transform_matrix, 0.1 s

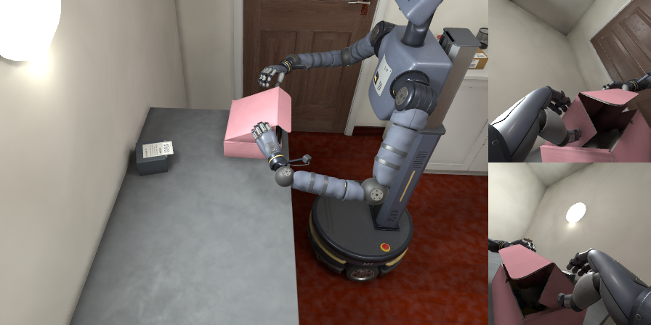R 534 -140 950, 33 77 -55, 48 37 80, 52, tips 15 13 124, 21 80 125, 4 81 125, -13 81 122, -27 83 109. L 550 147 934, 26 -89 -38, -34 29 -90, 43, tips 15 -18 125, 22 -76 125, 4 -76 125, -13 -77 122, -28 -78 110. Base. Camera 581 1270 1879, 3 -71 -70, -100 -5 1
right matrix: -0.812 0.479 0.332 0.534 0.529 0.367 0.765 -0.140 0.245 0.797 -0.552 0.950; gripper: 0.052; thumb: 0.015 0.013 0.124; index: 0.021 0.080 0.125; middle: 0.004 0.081 0.125; ring: -0.013 0.081 0.122; little: -0.027 0.083 0.109
left matrix: -0.904 -0.339 0.261 0.550 -0.363 0.288 -0.886 0.147 0.225 -0.896 -0.384 0.934; gripper: 0.043; thumb: 0.015 -0.018 0.125; index: 0.022 -0.076 0.125; middle: 0.004 -0.076 0.125; ring: -0.013 -0.077 0.122; little: -0.028 -0.078 0.110
base: 0.000 0.000 0.000

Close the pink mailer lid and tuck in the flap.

right matrix: -0.767 0.557 0.318 0.529 0.583 0.400 0.708 -0.142 0.267 0.728 -0.631 0.958; gripper: 0.058; thumb: 0.015 0.011 0.124; index: 0.021 0.083 0.126; middle: 0.004 0.084 0.125; ring: -0.013 0.084 0.122; little: -0.027 0.085 0.109
left matrix: -0.904 -0.339 0.261 0.550 -0.364 0.287 -0.886 0.146 0.225 -0.896 -0.383 0.934; gripper: 0.042; thumb: 0.015 -0.019 0.125; index: 0.021 -0.075 0.125
